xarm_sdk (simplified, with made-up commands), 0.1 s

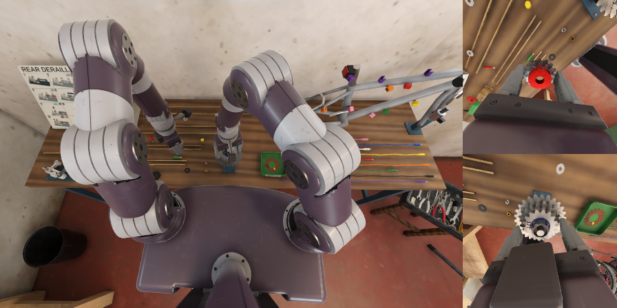R 352 35 921, 0 0 -100, 39 -92 0, 79. L 354 245 951, 0 0 -100, -84 -54 0, 61. Base. Camera 3 5 1669, 41 2 -91, 5 -100 0
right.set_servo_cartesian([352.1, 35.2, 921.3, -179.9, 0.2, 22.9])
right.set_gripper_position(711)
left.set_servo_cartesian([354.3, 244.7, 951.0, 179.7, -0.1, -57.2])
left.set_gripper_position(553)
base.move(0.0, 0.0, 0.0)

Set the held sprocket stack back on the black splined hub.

right.set_servo_cartesian([350.7, 24.2, 943.5, -179.9, 0.1, 22.9])
left.set_servo_cartesian([353.5, 240.7, 951.9, 179.8, -0.1, -57.2])
left.set_gripper_position(463)
base.move(-0.1, -0.1, 0.0)
